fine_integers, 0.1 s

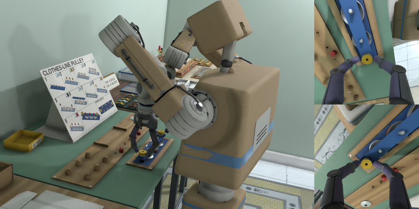R 297 -112 50, 0 0 -100, 57 82 0, 33, tips 0 -25 146, 0 25 147. L 259 96 49, 0 0 -100, -100 8 0, 34, tips 0 26 146, 0 -25 147. Base. Camera -325 1147 635, 44 -84 -32, -87 -49 9
29706,-11159,5012,-9354,-29969,9,3348,0,-2521,14563,0,2487,14662,25905,9642,4950,-21327,23024,-22,3433,0,2565,14620,0,-2528,14693,0,0,0

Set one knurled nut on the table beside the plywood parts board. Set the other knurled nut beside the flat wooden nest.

29750,-11242,4888,-13553,-28307,10,3369,0,-2466,14560,0,2465,14655,25869,9615,4833,-17809,25855,-19,3425,0,2546,14617,0,-2596,14689,12,1,0
